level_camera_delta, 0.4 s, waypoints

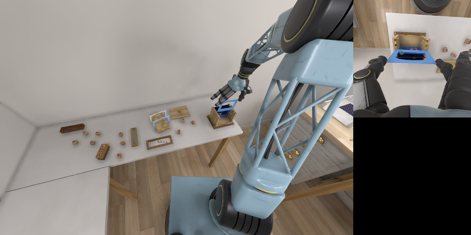R 360 593 630, -7 100 -3, -97 -8 -25, 128, tips 0 -78 176, 30 118 163, 0 73 178, -30 120 161. Camera 824, 0 78 63, 100 0 0

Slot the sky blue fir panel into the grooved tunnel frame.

R501508500501500498497t500501500i500504496m500499500r500500500
